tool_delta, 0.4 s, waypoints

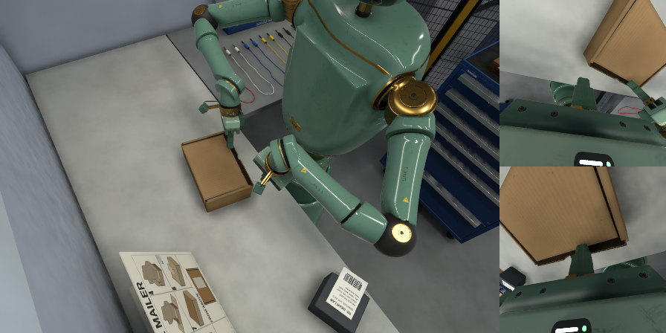R 16 860 635, 5 94 -34, -16 35 92, 0. L 123 788 463, -10 97 23, -67 -23 71, 0. Base. Camera 945, 8 84 54, 100 -10 0

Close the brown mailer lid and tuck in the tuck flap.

R505496482503502485501 L512458495507508517540 B500500500
